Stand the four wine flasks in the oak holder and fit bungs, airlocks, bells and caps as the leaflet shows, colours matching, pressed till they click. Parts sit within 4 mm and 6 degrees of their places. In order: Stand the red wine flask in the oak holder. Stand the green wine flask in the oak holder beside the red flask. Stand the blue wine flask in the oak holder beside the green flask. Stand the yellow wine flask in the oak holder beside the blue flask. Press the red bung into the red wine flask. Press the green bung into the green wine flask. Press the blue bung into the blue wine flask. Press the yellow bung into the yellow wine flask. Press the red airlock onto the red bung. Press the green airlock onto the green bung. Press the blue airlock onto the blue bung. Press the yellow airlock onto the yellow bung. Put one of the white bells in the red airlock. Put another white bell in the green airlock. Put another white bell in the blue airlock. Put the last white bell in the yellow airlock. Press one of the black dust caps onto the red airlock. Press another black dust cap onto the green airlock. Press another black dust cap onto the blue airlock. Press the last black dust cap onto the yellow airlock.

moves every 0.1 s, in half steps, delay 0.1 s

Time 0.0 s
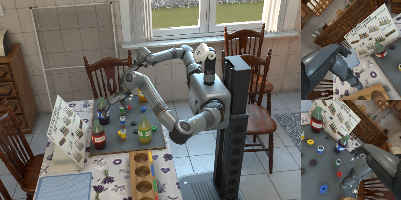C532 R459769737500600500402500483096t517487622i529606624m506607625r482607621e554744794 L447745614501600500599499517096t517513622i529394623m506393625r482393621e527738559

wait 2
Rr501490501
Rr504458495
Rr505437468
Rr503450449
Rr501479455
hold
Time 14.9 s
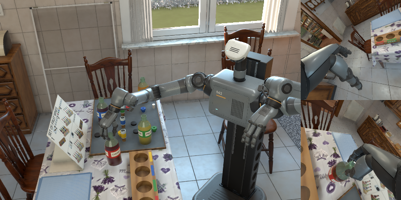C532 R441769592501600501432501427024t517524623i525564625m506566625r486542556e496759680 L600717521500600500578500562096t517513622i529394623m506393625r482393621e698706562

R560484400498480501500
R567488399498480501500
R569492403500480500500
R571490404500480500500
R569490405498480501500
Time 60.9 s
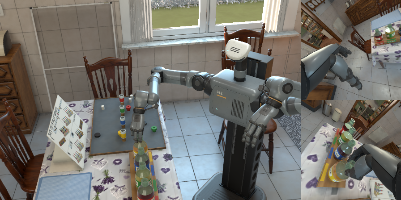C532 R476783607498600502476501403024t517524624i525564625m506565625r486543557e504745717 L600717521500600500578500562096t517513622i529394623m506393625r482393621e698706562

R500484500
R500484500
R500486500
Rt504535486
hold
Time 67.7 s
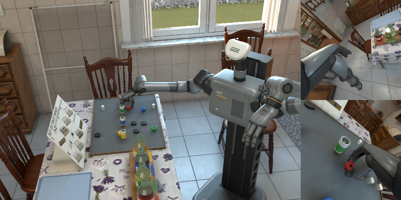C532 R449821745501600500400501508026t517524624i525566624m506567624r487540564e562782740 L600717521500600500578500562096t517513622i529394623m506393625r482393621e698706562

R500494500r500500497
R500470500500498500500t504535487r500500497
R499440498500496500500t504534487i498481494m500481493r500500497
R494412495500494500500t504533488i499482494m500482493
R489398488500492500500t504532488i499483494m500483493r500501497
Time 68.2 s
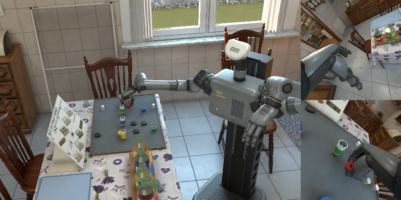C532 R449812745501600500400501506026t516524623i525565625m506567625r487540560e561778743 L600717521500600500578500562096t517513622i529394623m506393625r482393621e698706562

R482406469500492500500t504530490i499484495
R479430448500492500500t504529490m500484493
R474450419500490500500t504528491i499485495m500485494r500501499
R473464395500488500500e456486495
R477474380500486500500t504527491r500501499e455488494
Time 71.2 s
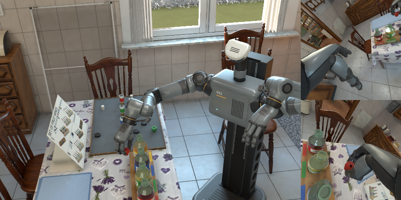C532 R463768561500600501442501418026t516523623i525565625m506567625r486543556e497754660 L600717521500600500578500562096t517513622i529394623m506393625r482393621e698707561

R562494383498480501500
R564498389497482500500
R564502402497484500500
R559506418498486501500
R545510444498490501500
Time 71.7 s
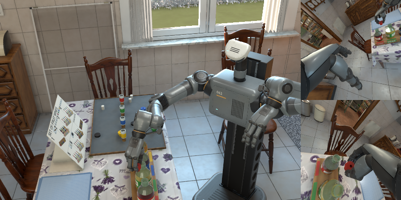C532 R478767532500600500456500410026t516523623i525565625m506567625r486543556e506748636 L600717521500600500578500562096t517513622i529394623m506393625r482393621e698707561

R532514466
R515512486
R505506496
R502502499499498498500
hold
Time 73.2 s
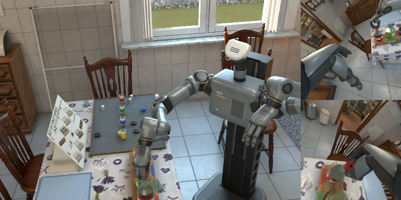C532 R483770526500600500460500408026t516523623i525565625m506567625r486543556e509749633 L600717521500600500578500562096t517513622i529394623m506393625r482393621e698707561

R500518497t504536487
R500518500
R500520500
R500524500i499482494m500481491
R500528500
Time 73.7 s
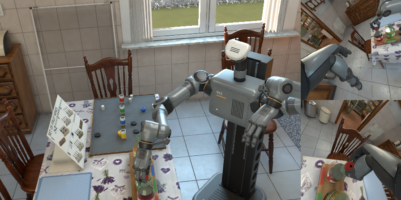C532 R483775525499600501460500408026t515523623i525565625m506567625r486543556e509751633 L600717521500600500578500562096t517513622i529394623m506393625r482393621e698707561

R500530500e498508507
R498534501
R498540501
R497540500i499482494m500482493
hold
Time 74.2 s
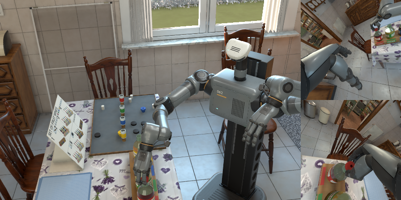C532 R484777525498600499460498408026t515523623i525564624m506566624r486543556e509752634 L601716522500600500578500562096t517513622i529394623m506393625r482393621e698706562

R497524502
R497514502
R497512500
hold
hold
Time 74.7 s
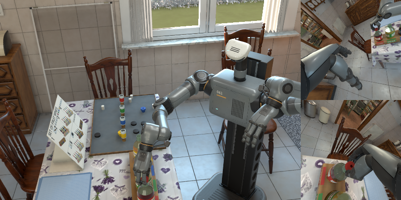C532 R484777525498600500460499408026t515523623i525564624m506566624r486543556e509752633 L601717521500600500578500562096t517513622i529394623m506393625r482393621e698706562

R498506501t502519495i499491497m500491497
R500500500501500502500t500499500i500499500m500499500
R500500500i500501500m500501500
R500500500500500500500t500499500i500502500m500501500
R501498502t500499500i500502500m500502500
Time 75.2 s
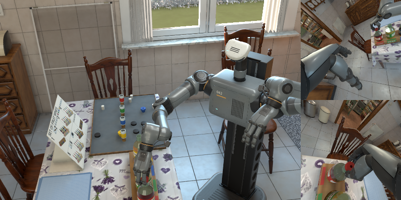C532 R484777525498600500460499408031t515520624i525566625m506568625r486543556e509751633 L600717521500600500578500562096t517513622i529394623m506393625r482393621e698706562

R501492502t500498500i500502500m500503500
R500474500t501494500i501509500m500509500r500499504
R500454503t501490500i501514500m500513500r500499505
R501454522500498500500t501487500i502517500m500516500r500499505
R505466546500496500500t501491500i501512500r500499506
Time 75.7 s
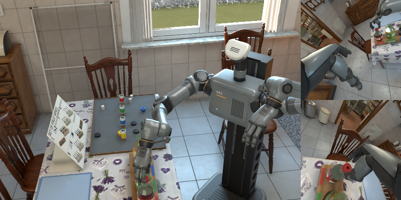C532 R484769527498600500460499408055t516510624i527581625m506582625r487541561e508749634 L600717521500600500578500562096t517513622i529394623m506393625r482393621e698706562

R506480578500494500500i501507500r500499505
R507488605502490499500r500499504
R507496622500488497500e457530612
R508500627500488497500
R507504630502486499500
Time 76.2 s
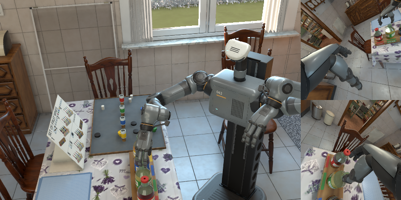C532 R486766555498600499468498405066t517505624i527588625m506588625r487540566e497756660 L600717521500600500578500562096t517513622i529394623m506393625r482393621e698706562

R506504628502484499500
R505502629503484498500
R502502629503486498500
R501502627503486498500
R500504630503484498500
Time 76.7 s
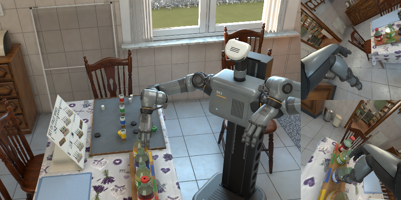C532 R487767589498600499482499402066t517505624i527588625m506588625r487540566e498759694 L600717521500600500578500562096t517513622i529394623m506393625r482393621e698706562

R499506628502484499500
R499510628502484499500e553518607
R499518628503484498500e563540590
R498528627503484498500
R500540623503484498500
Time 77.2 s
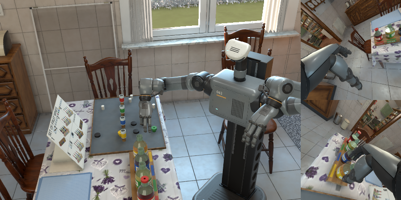C532 R488771623498600499497499400066t517505624i527588625m506588625r487540566e514767721 L600717521500600500578500562096t517513622i529394623m506393625r482393621e698707561

R502550619503486498500
R505560614503486498500
R507568610502486499500
R509576606502488499500
R511580602503488498500
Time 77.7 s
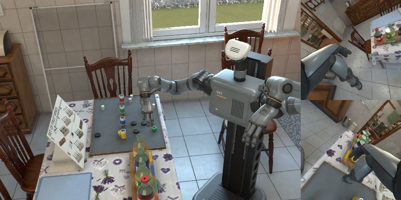C532 R490787653499600499510499400066t517505624i527588625m506588625r487540566e539780734 L600717521500600500578500562096t517513622i529394623m506393625r482393621e698707561

R513586598503488498500
R514588592503490500500
R514584585503492500500
R513576573502492499500
R509560551
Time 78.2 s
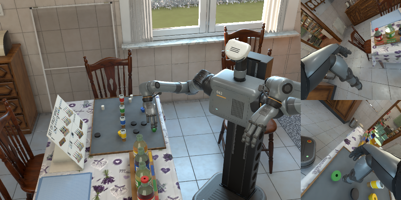C532 R494809677499600499519499402066t517505624i527588625m506588625r487540566e562783739 L600717521500600500578500562096t517513622i529394623m506393625r482393621e698707561

R507544532502498499500
R505522516
R502508506
hold
hold
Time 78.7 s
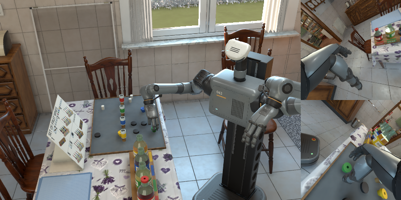C532 R495815681500600500520500402066t517505624i527588625m506588625r487540566e565783740 L600717521500600500578500562096t517513622i529394623m506393625r482393621e698707561

hold
R499512498t500506500i500495500m500494500
R500524497t500511500i499490500m500489500
R502528499t500512500i499489500m500488500
R500522500t500511500i499489500m500488500
R500512500t500509500i499488500m500488500
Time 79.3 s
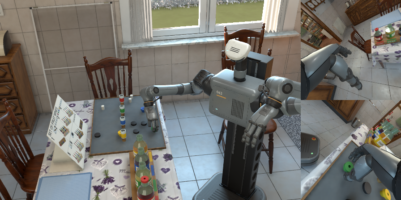C532 R495820681500600500520500402044t517516624i526577625m506576625r487540566e566784739 L600717521500600500578500562096t517513622i529394623m506393625r482393621e698707561

Rt500509500i499487500m500488500
Rt500510500i499494500m500494500
Rt501505499i500497499m500497499
Rt502519495i499491497m500491496r500501498
R500500500500498500500t503531489i499484495m500485493r500500497
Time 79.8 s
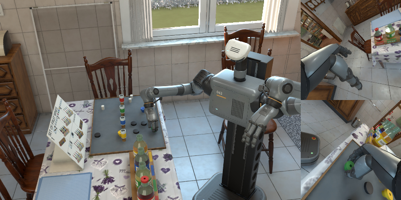C532 R495821681500600500520500402029t517522624i525568625m506568625r487540566e566784739 L600717521500600500578500562096t517513622i529394623m506393625r482393621e698707561

Rt504534487i499483494m500483492r500500497
Rt503533488i498481494m500481492r500500497
R499498498t503525492i499485496m500485494r500500497
R489488488500502500500r500500497
R476476475500504500500t503525493i499487497m500486495r500500497
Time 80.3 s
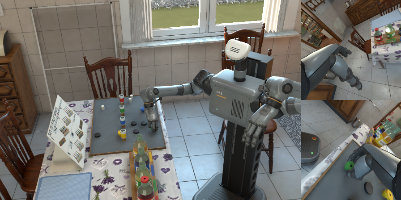C532 R494820681500600500521500402027t516523624i525566625m506567625r487540561e565784739 L600717521500600500578500562096t517513622i529394623m506393625r482393621e698707561

R456464451500506500500t503524493
R439456429500508500500t503523493i499488496m500487495r500501498
R432450416500510500500t503522494i499488496r500501498
R432444413500510500500t503524493i499487496
R434438412498512501500t503527492i499486496m500485494r500501499
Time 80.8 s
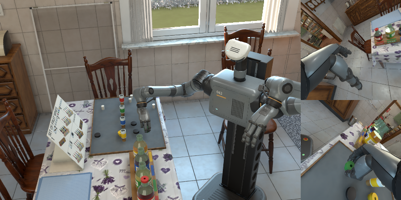C532 R480809664501600500514500401027t516523623i525566625m506567625r487541558e542784732 L600717521500600500578500562096t517513622i529394623m506393625r482393621e698707561

R437434410498514501500t504531490i499484495m500484493
R446430408498514501500r500501499
R452428406500514503500
R462426403500514503500t504530490m500484494
R470426400498514501500
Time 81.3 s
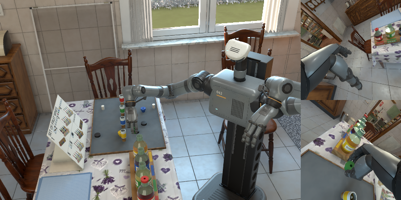C532 R464791639500600501501501400027t516523623i525566625m506566625r486543556e517776718 L600717521500600500578500562096t517513622i529394623m506393625r482393621e698707561

R482428396498516501500
R494430392498516501500
R507438390498514501500t504529491i499485496e451472422
R516446385498514501500
R527456380498514501500
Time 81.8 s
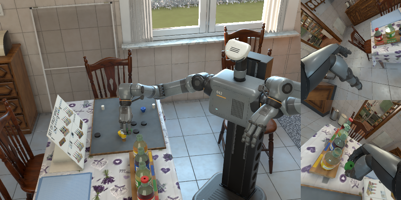C532 R462772611500600501487501401027t516523624i525566625m506566625r486543556e502767698 L600717521500600500578500562096t517513622i529394623m506393625r482393621e698706561

R534466379498514501500t503527491i499486495m500485494
R541476379498512501500
R546486378498512501500t503526493i499487496m500486495
R549496378497510500500
R550506380498510501500t503527492m500486494
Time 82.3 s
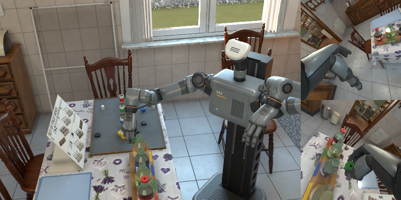C532 R471765579500600501475501403027t516523624i525566625m506566625r486543556e497762673 L600717521500600500578500562096t517513622i529394623m506393625r482393621e698707561

R545512391498508501500
R539516408498506501500
R531520434498504501500
R522520459
R510516480t503524493i499488496m500488495
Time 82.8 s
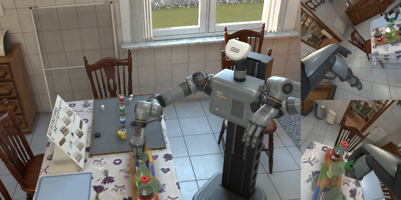C532 R480769555500600501468501405027t516523624i525566625m506566625r486543556e500761656 L600717521500600500578500562096t517513622i529394623m506393625r482393621e698707561

Rt502520495i499491497m500490496
R502502499
Rt502521495m500489496
Ri499489497
Rt503523494m500488495
